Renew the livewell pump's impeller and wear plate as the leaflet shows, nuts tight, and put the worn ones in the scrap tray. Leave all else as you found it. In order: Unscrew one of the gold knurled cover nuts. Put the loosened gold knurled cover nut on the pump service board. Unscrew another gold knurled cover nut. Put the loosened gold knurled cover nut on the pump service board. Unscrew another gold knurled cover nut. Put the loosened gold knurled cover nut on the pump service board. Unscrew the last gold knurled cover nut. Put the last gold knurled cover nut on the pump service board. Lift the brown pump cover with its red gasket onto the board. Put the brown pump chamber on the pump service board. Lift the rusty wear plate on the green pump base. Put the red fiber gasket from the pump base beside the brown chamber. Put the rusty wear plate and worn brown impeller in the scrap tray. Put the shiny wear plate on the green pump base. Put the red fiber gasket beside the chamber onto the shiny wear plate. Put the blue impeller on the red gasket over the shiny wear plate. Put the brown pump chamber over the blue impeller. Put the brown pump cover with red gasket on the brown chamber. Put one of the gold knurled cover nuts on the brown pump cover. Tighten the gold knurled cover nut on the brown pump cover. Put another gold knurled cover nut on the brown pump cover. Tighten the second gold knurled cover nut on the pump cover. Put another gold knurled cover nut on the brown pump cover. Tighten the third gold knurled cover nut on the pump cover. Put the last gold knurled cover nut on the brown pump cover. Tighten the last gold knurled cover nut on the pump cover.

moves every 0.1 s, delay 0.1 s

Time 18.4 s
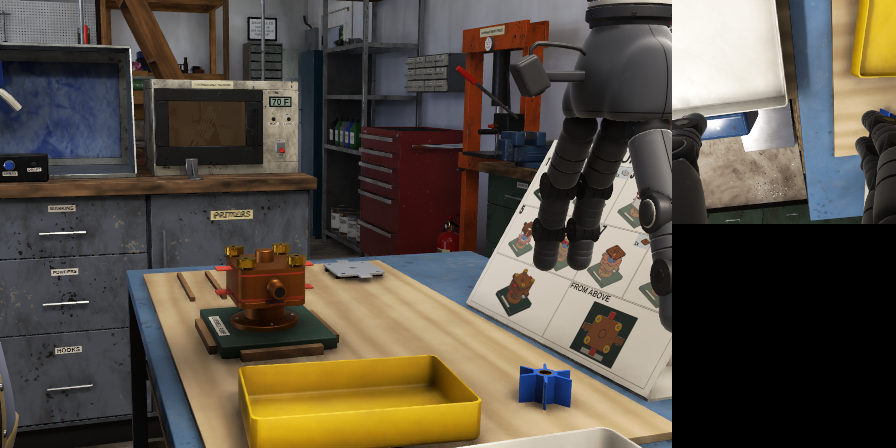C509 R553532391500600500486500599152t500408677i515590678m485590678e472433315

R499499501
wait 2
Re503499498
Re504497497
Re505497497
Re506497496
Re506495496
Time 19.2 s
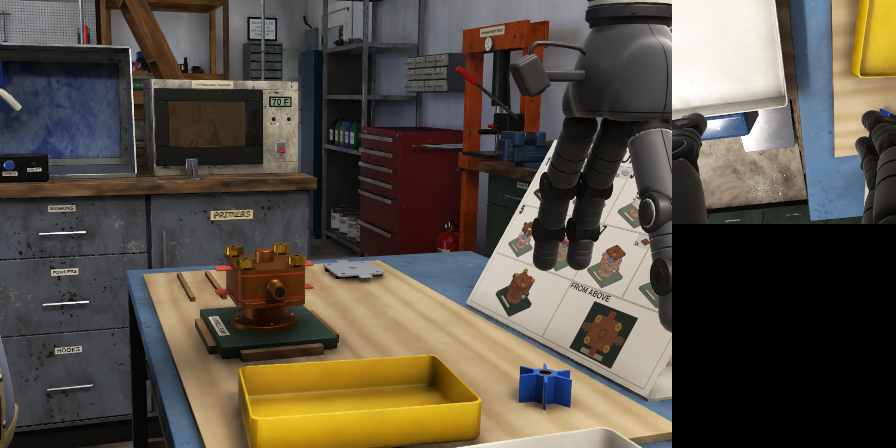C509 R553532391499600500486500599152t500408677i515590678m485590678e474431314

R499499501e506494496
Re507494496
Re508493495
Re508492495
R498500501e508491495
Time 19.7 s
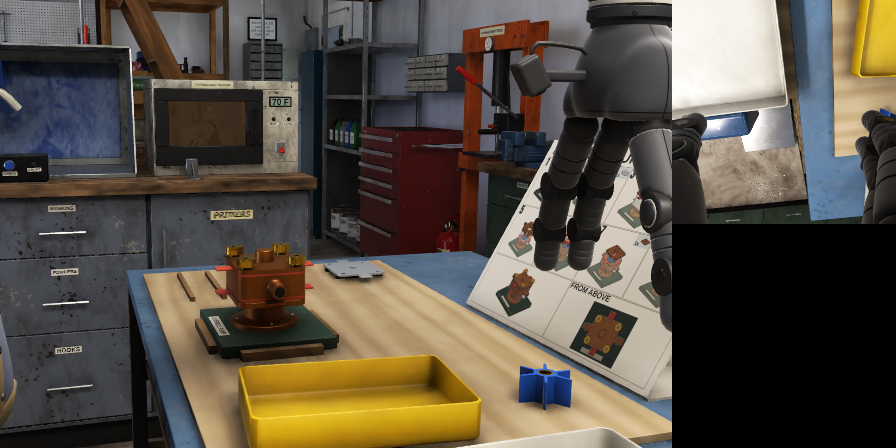C509 R553532391499600500486500599152t500408677i515590678m485590678e477425313

Re508491495
Re509491495
Re509491495
Re509491496
R499498501e508491497
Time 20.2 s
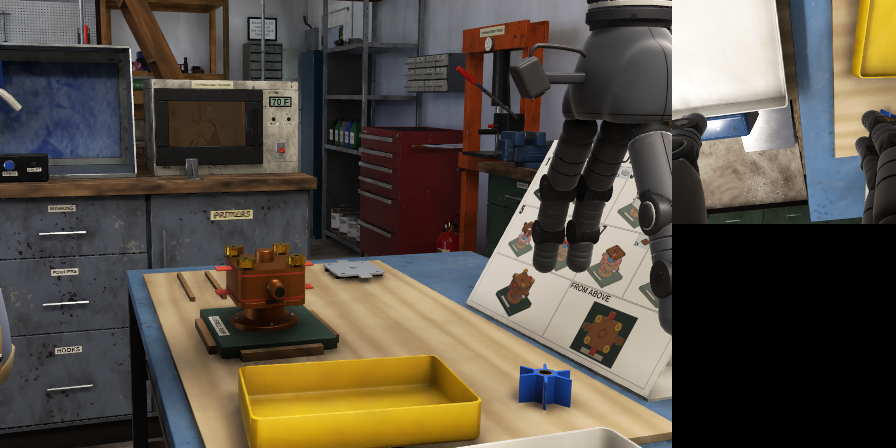C509 R553533391499600500486500599152t500408677i515590678m485590678e481419311

Re508492497
Re508492497
Re508491497
Re509492497
Re509491497
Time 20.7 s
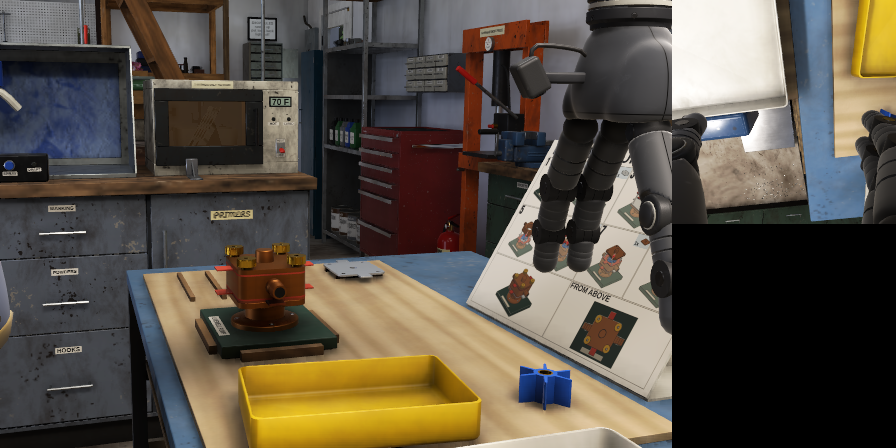C509 R553533391499600500486500599152t500408677i515590678m485590678e485413310

Re509490498
Re509490498
R499498501e507493498
Re506495498
Re505497498
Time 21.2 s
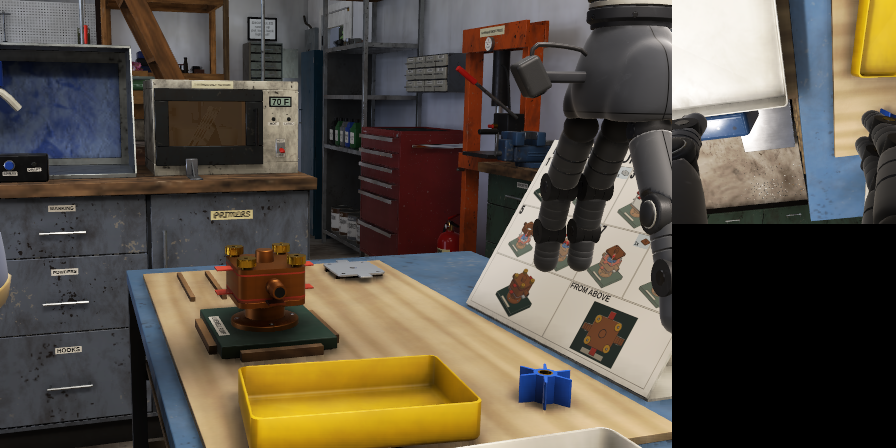C509 R553533391499600500486500599152t500408677i515590678m485590678e489407310

R499497501e504497498
Re503498499
hold
Re503500499
hold
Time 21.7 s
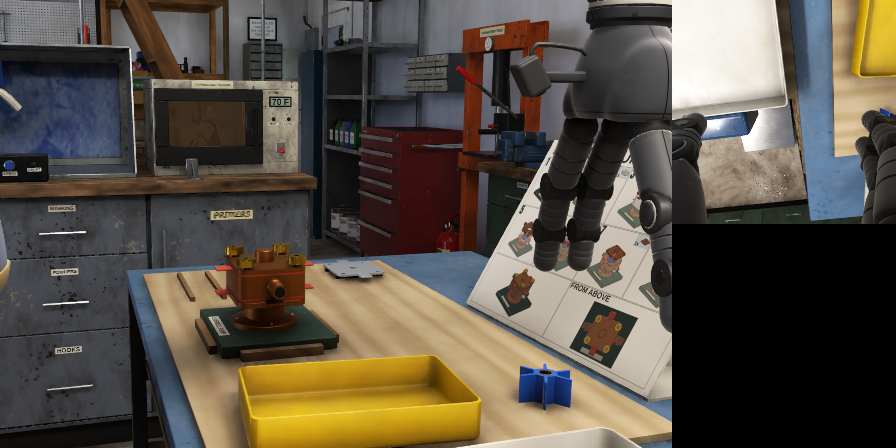C509 R553532391499600500486500599152t500408677i515590678m485590678e490405310

hold
hold
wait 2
R498498499 B500500501
R498498496 B499500503
R498498494500501500500 B499500505
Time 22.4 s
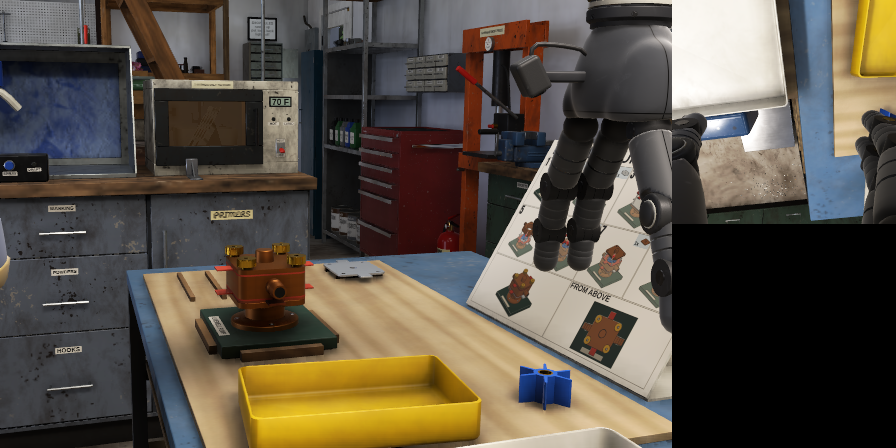C509 R553532391499600500485500599152t500408677i515590678m485590678e490405310

R497498492500502500500 B499500507
R497498489499502500500 B498500510
R497499486499503500500 B498500512
R497498484500503500500 B498500514
R496498481500503500500 B497500516
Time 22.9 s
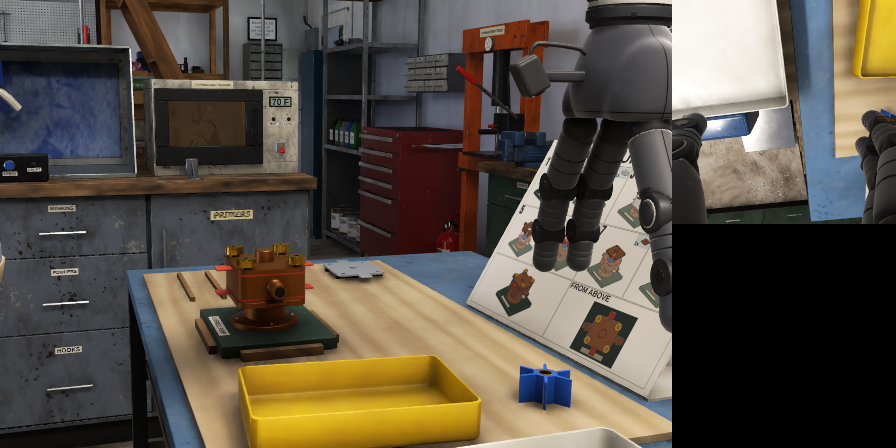C509 R553532391499600500486500599152t500408677i515590678m485590678e491407309

R495498479500503499500e490505484 B497500517
R495498478500504499500e489504483 B497500518
R495499477500504500500e489505482 B496499520
R495499475499504500500 B496499522
R494498473499504500500 B496500522
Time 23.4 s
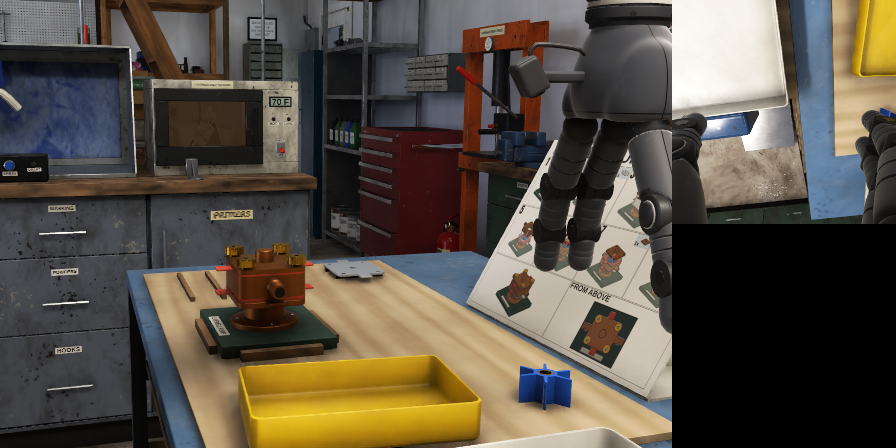C509 R553532391500600501486499599152t500408677i515590678m485590678e492409307

R495499473500505500500 B496500523
R494498472500505500500 B496500524
R494498471499504500500e486507479 B496500524
R494499472499504500500e487506481 B496500523
R494498473499505500500e487509479 B496500523
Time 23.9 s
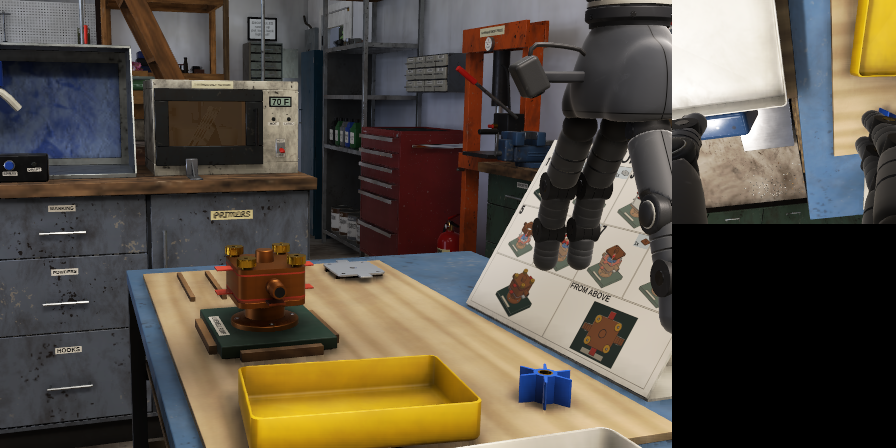C509 R553532391500600500485500599152t500408677i515590678m485590678e493413305

R494498472500505501500e487511478 B496500523
R495499472500504501500 B496499523
R495499474499504500500 B496499522
R495499476499504500500 B496500521
R495498477499504500500 B497500519
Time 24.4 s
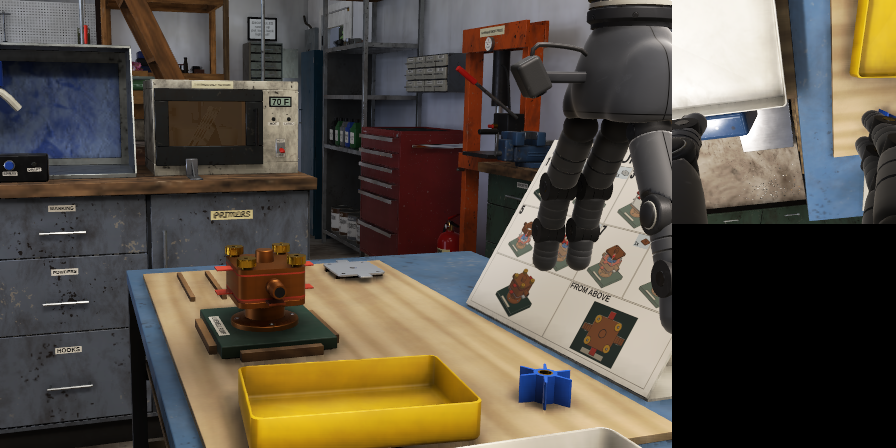C509 R553532391499600500485499599152t500408677i515590678m485590678e495419303

R496498479499504500500 B497500518
R496499481500503500500 B497500516
R496499483500503500500 B497500515
R496499485499503500500 B498500513
R497498488499502500500 B498500511
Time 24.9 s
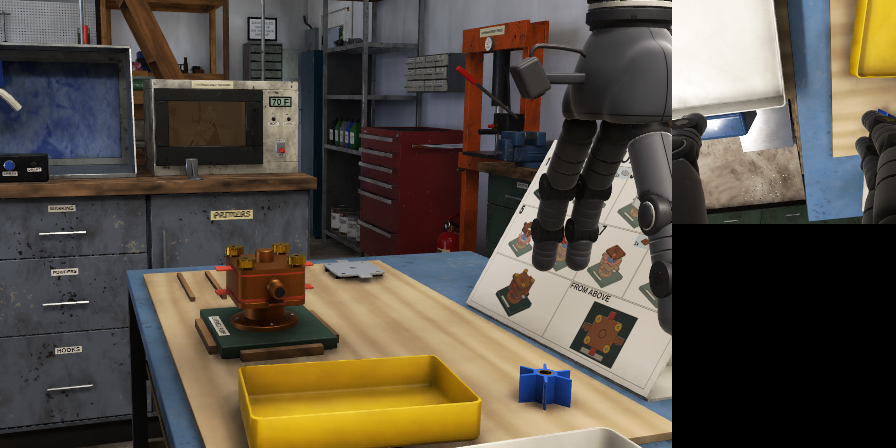C509 R553532392499600501485499599152t500408677i515590678m485590678e497424301

R497498491 B498500508
R497498493500501500500 B499500506
R498498495 B500500504
R499499498
hold
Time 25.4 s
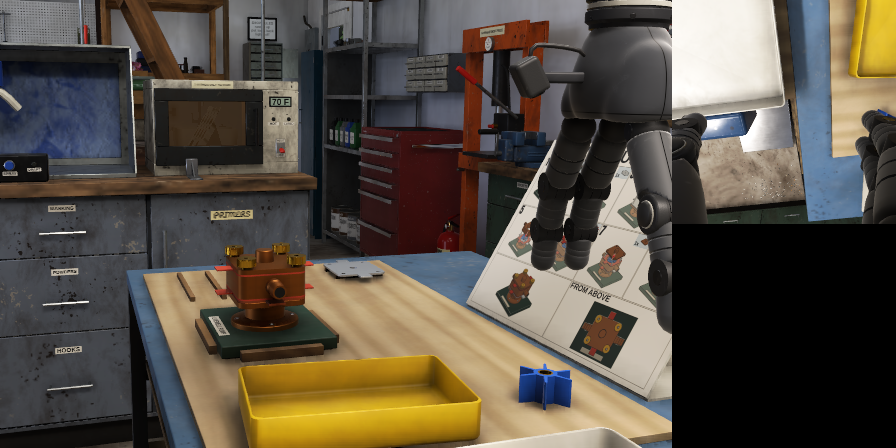C509 R553532392499600500485499599152t500408677i515590678m485590678e498427301

hold
hold
R490497514500501499500t500506500i500494500m500494500
R481496529500503499500t500512500i500488500m500488500
R474495540499504500500t500511500i500489500m500489500
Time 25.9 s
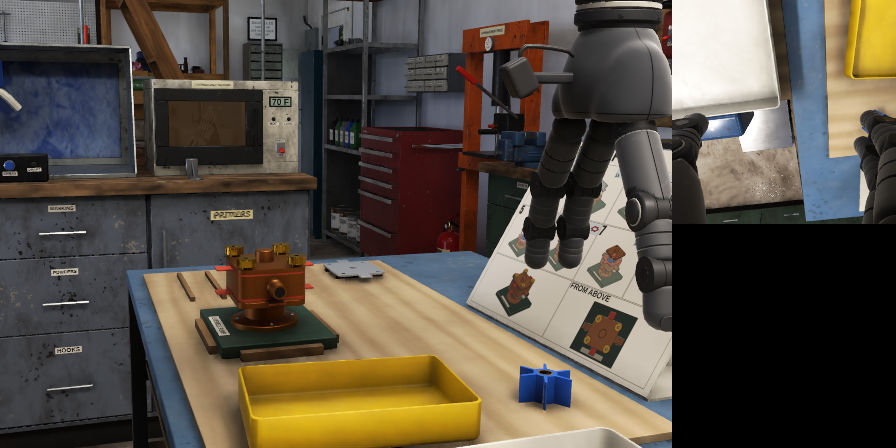C509 R550532398500600500487500599146t500415677i515583679m485583679e499425304

R470495545500504500500t500509499i500490499m500490499e512483526
R469494547501503500500t500507499i500490499m500490499e511482527
R469493547501503500500t500506500i500489500m500489500e512483529
R469493547501504500500t500506500i500488500m500488500e513484531
R469494547501504501500t500507500i500488500m500488500e513485533
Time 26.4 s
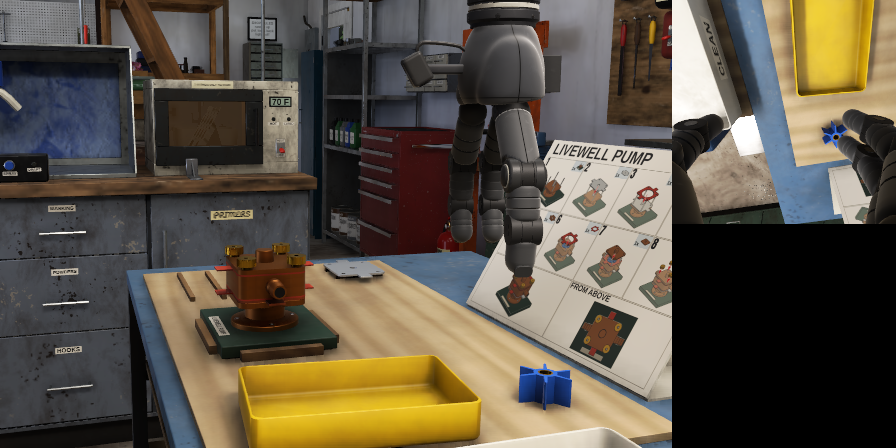C509 R533530422501600499494501600117t500427677i515566678m485566678e506413322

R469493547501504501500t500508500i500488500m500488500e512485535
R469493548501504501500t500508500i500488500m500488500e512486536
R469493548502504501500t500508500i500488500m500488500e511487537
R470493547501504501500t500509500i500488500m500488500e515497536
R469493547501504500500t500510500i500488500m500488500e518504537
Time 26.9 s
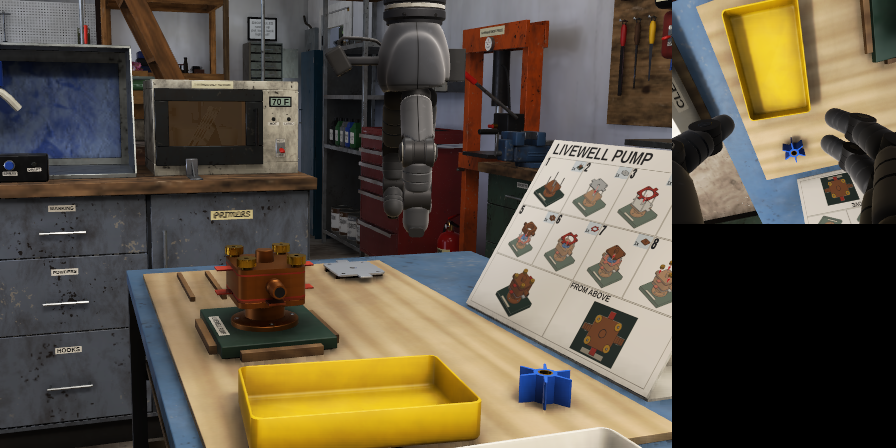C509 R516527448500600499502501600086t500439677i515548678m485548678e513404345

R469494547501504500500t500510500i500488500m500488500e515500540
R469494548501504501500t500509500i500488500m500488500e510493544
R469494548501504501500t500511500i500488500m500488500e506491545
R470494548501504501500t500512500i500488500m500488500e504492546
R470494548501504500500t500512500i500495500m500495500e504493546
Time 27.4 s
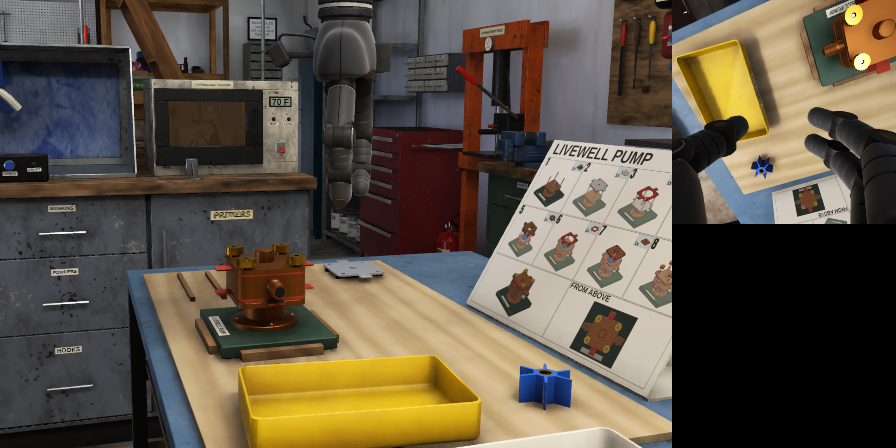C509 R500524473500600499509501600052t500456677i515530678m485530678e516399373

R469495547501504500500t500512500i500495500m500495500e502494548
R469496548501503501500t500512500i500497500m500497500e500495548
R469498548501503501500t500505500i500499500m500499500e499497549
R470500546501504500500t500508498i500492498m500492498e498500548
R476503538501504500500t500503500i500499500m500499500e499503539
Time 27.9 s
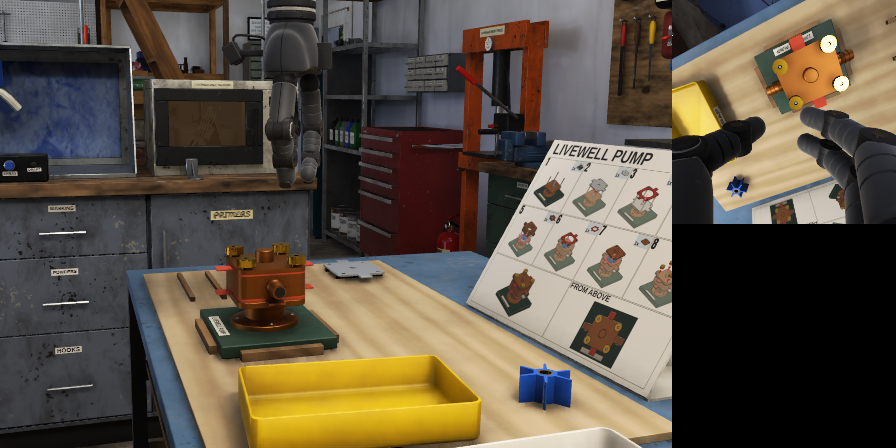C509 R483523498500600499516501599032t500470676i515524678m485524678e514395402

R482506527501503500500t500508498i500495499m500495499e501506528
R490504514t500517494i500488496m500488496e503506513
Rt500502500i500499500m500499500e503504502
Rt500495503i500506502m500506502
Rt500491504i500509503
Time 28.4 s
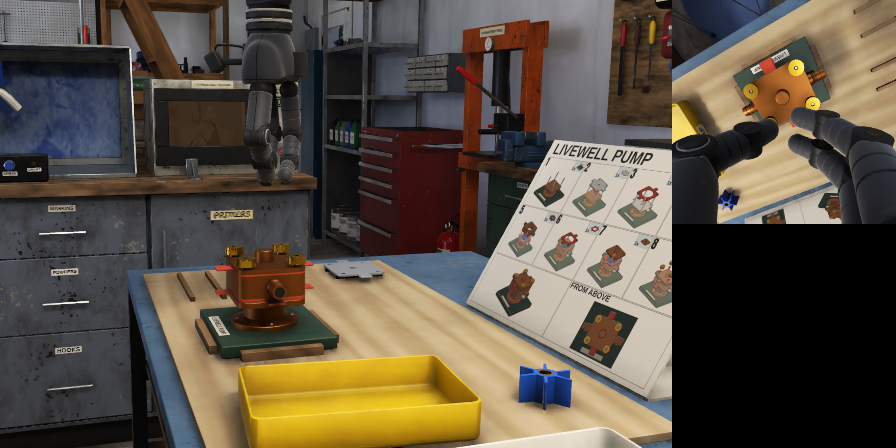C509 R478525505500600500519500598019t500478675i515519677m485519677e514396410

Rm500505501
hold
R498498501
R498498502
hold
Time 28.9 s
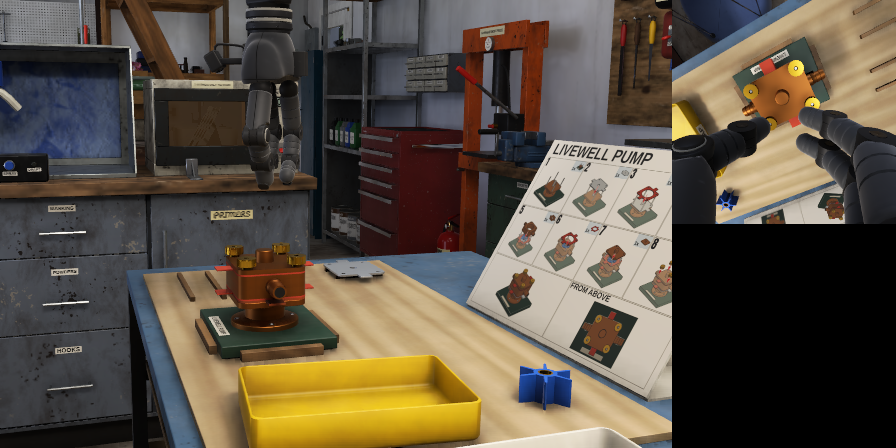C509 R478525506500600500519500598027t500474677i515524678m485524678e514396411

R498499500
R498499500
hold
R496503497500501500500
R492511488500503500500
R487520479500504500500e509511492
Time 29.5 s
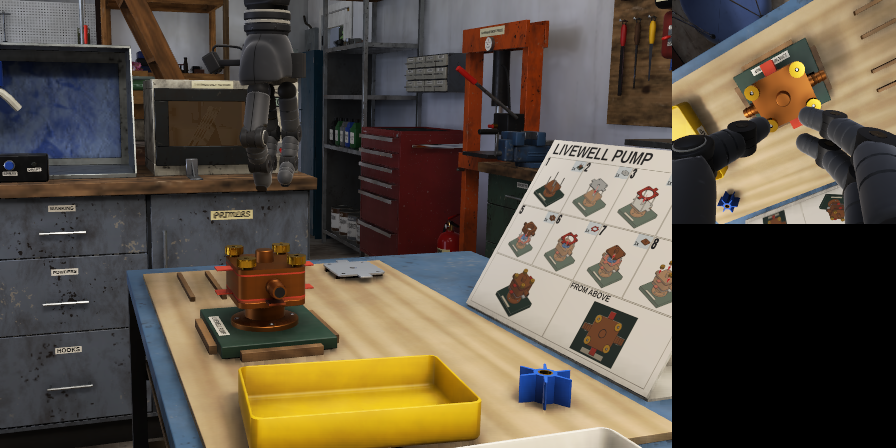C509 R477528503500600500521500598028t500474677i515524678m485524678e515398410

R484527473500505500500e511514491
R484529475500505500500e512517494
R489526484500504500500e511517499
R493520492500503500500
R497513497
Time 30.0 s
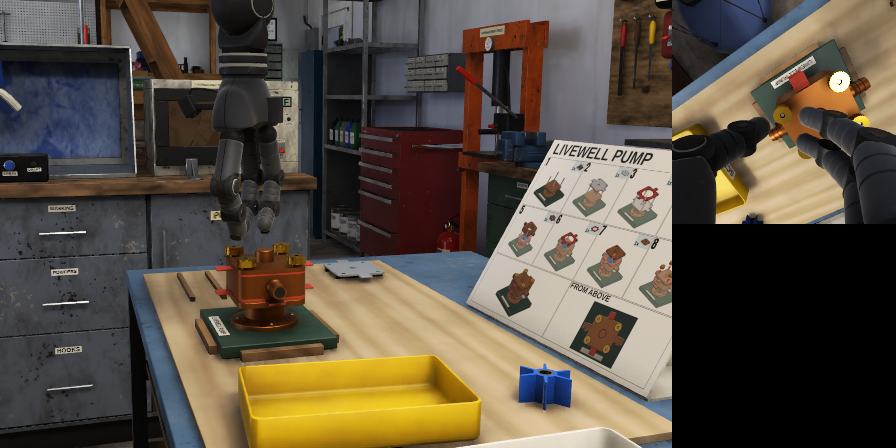C509 R471542492500600500529500596028t500474677i515524678m485524678e520405409

R498508499
hold
hold
hold
R499507501500512500500
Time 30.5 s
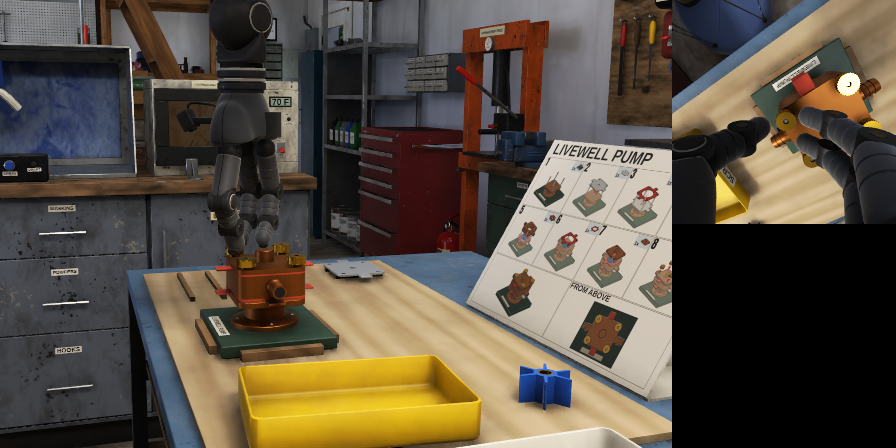C509 R471544492500600500529500596028t500474677i515524678m485524678e521406410

R499514501500522500500
R499512500500516500500e505510504
R499507500
R498503501
R498502500500500500500
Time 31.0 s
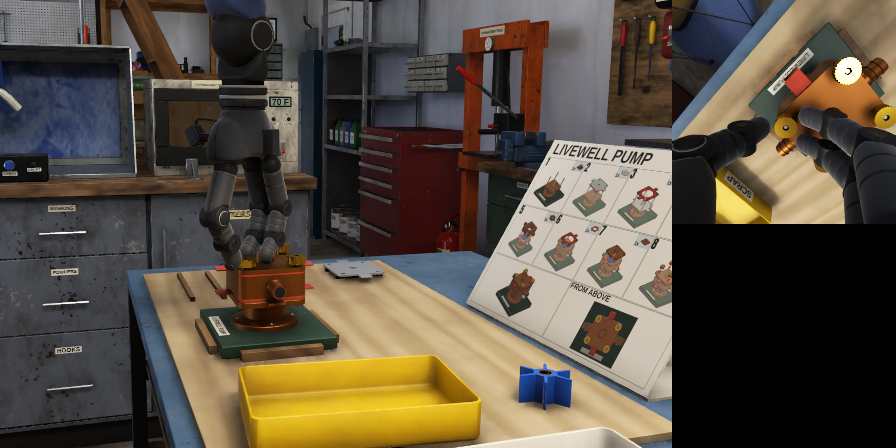C509 R471550492500600500549500587028t500474677i515524678m485524678e523411412

hold
hold
hold
Rt500505500i500495500m500495500
hold
Rt500505500i500494500m500495500
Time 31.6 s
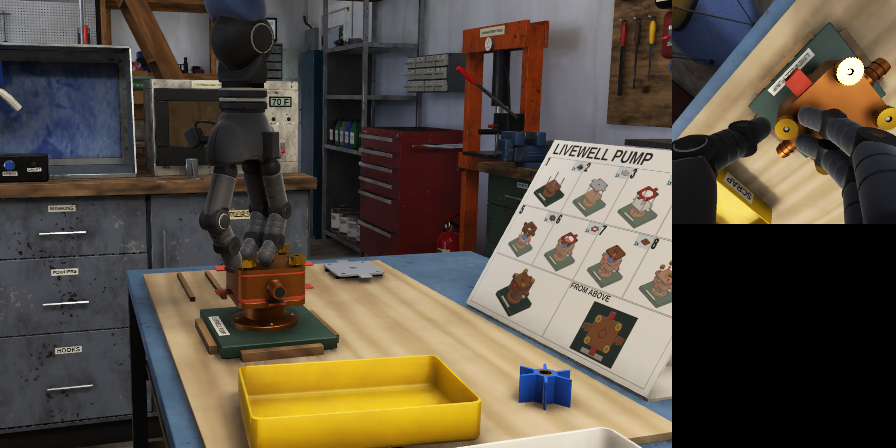C509 R471550492500600500549500587021t500478677i515521678m485521678e523411412

Rt500505500i500494500m500495500
Rt500501500i500499500m500499500
Rt500503499i500498499m500498499
Rt500506497i500496498m500496498
R499499501500497500500t500508497i500495498m500494498
R499499500500480500500m500495498
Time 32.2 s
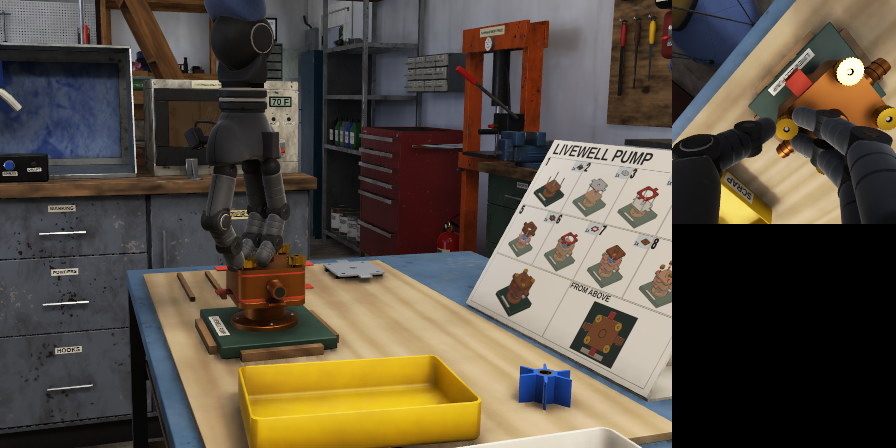C509 R471550492500600500547500588015t500481676i515517678m485518678e523411412

R499499500500462499500i500495498m500494498e498497499
R500499500500453499500
R500498501499452500500e498495499
R500499501499452500500
R500499501500452500500e498495499
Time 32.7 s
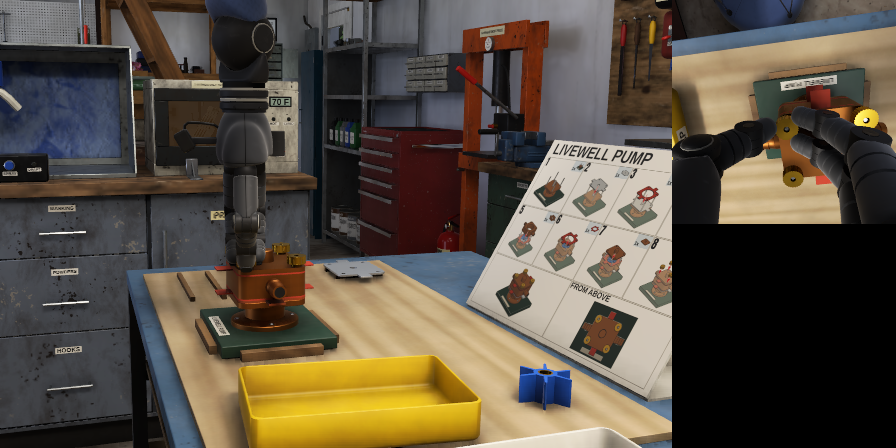C509 R471550492500600500467500595014t500481676i515517677m485518677e522409413

R500498501500452500500
R500498501500452499500e497496499
R500499502500453499500
R500499502500452500500e497495500
R499499502500452500500
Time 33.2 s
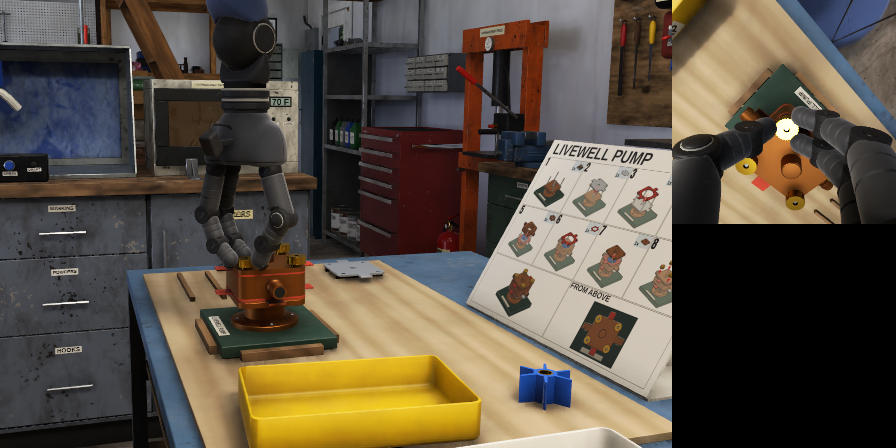C509 R472550492500600500405500533014t500481676i515517677m485518677e520405413

R499499502500452500500
R499499502500453500500e497496501
R499498502500453499500
R498498502500452499500e496495502
R498499502500454500500
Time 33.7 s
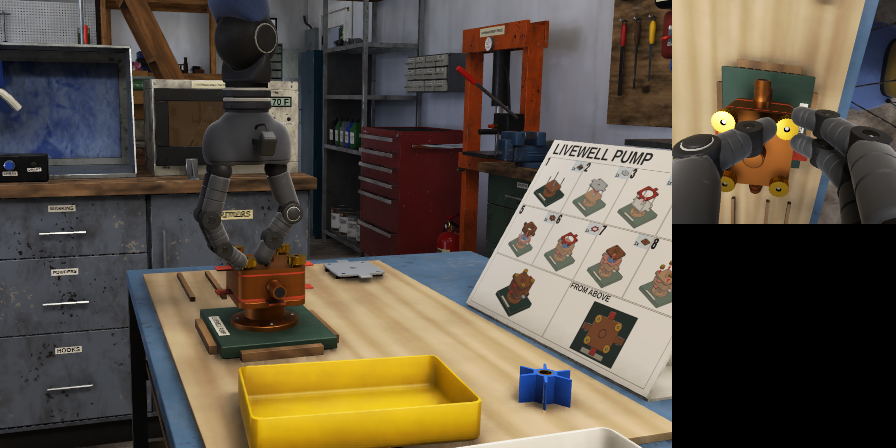C509 R472550493500600500416500446014t500481676i515517677m485518678e517402414

R498499501500470500500
R499499501500489500500
hold
hold
R498499501500480499500e497496501
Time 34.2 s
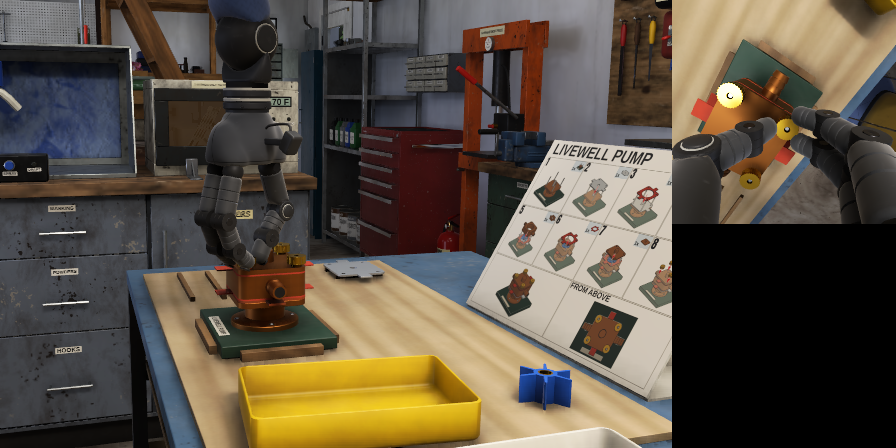C509 R472550493500600500434500425014t500481676i515517677m485518678e517402414

R498499501500460499500
R498498501499453500500e496495502
R498499501499452500500
R497499501500452500500e496495501
R497498500500452500500
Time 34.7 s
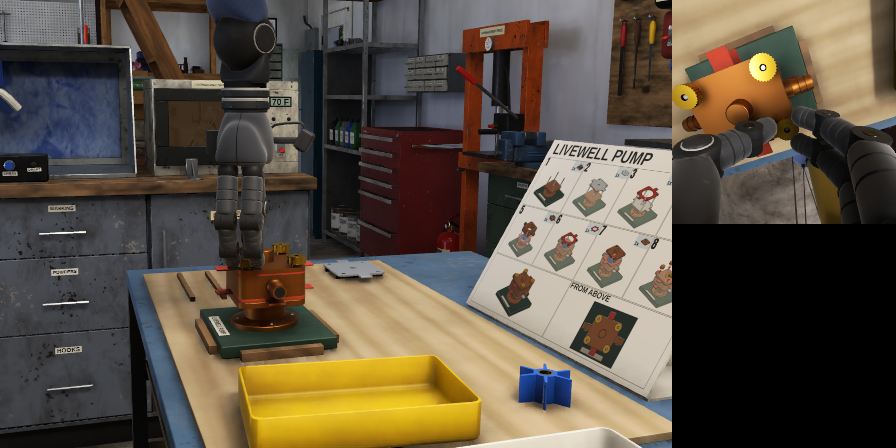C509 R472550493500600500511500401014t500481676i515517677m485518678e514398416

R498499500500452500500e496495501
R498499500500452500500
R497499500500452500500e497495500
R498499500500452500500
R498498499500452499500e496495500
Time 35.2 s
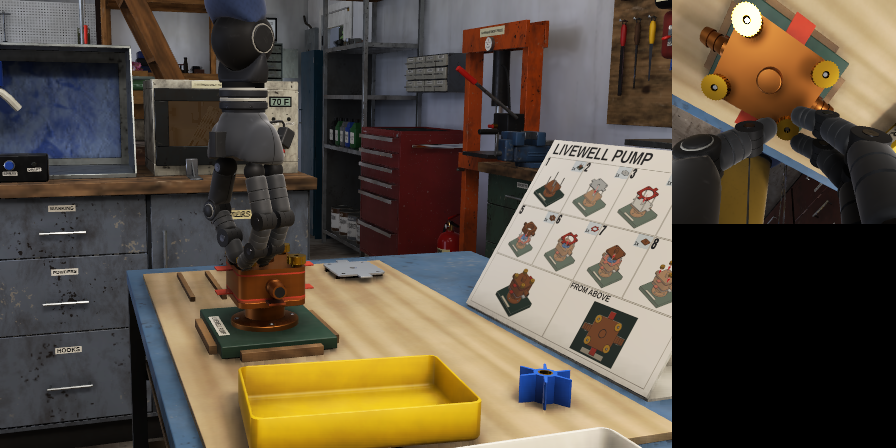C509 R471550493500600500585500448013t500481676i515516677m485518678e512395417

R498499499500453500500
R498499500500453500500t500508497i500497499e496496501
R499499499500452500500
R499499499500452499500e496495501
R499499500499455499500
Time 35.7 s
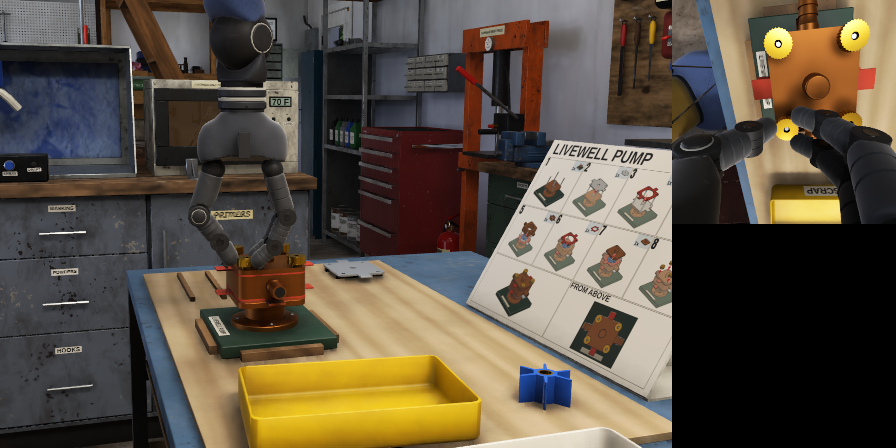C509 R471550492500600500594500535013t500481676i515516677m485518677e509392418

R499499500499470500500
R499499500500489500500
hold
hold
R499499501t500504499i500498500m500497499
R499499501500503500500t500501500i500499500m500499500
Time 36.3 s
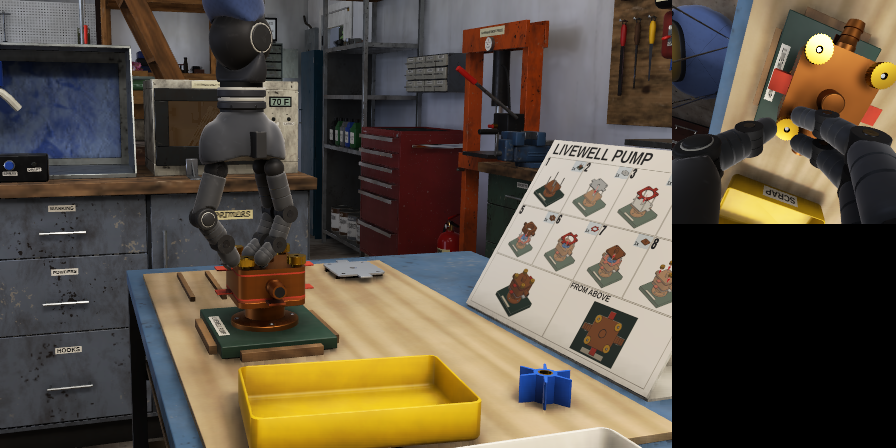C509 R471550492500600500581500558013t500481676i515516677m485518678e508391418

R499499501500520500500t500499500i500501500m500501500e517519492
R499499501500538500500t500498500i500503500m500503500
R499500501500547500500t500496500i500505500m500503500
R498499502500548500500t500496500i500505500m500503500
R498499502500547500500t500497500e505508498
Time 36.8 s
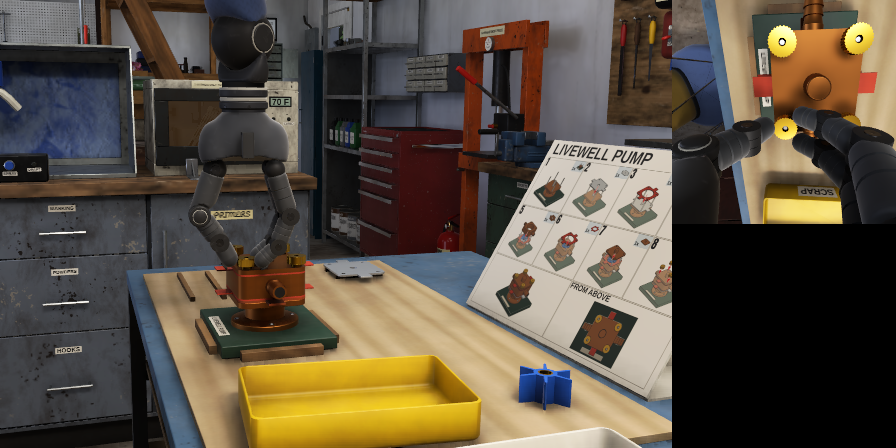C509 R471550493500600500600500505021t500477677i515520678m485521678e514398416

R499499501500547500500t500498500i500503500m500502500
R499499501500548500500e505507497
R500499501500548500500t500499500
R500499501500548499500i500501500m500501500e505507498
R500499501500548499500
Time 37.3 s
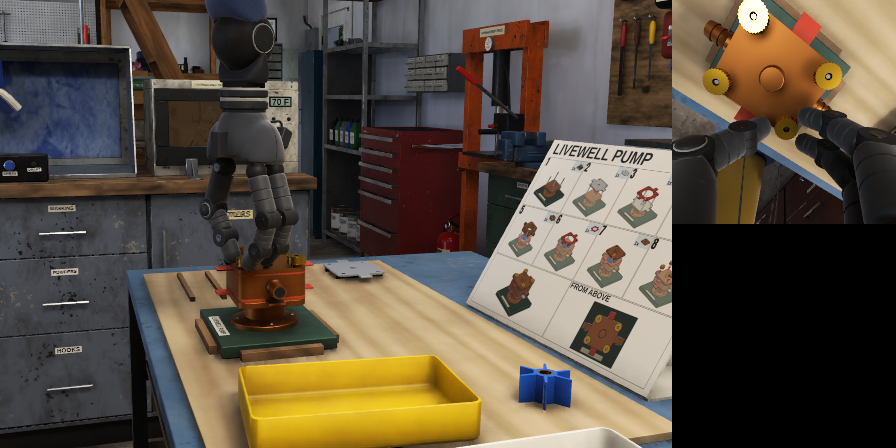C509 R471550493500600500566500425026t500475677i515523678m485523678e517401415

R499499501500547500500e505507497
R499499501500547500500
R500499500500547500500e505507496
R500499500500548500500
R499499500500548500500e505507496
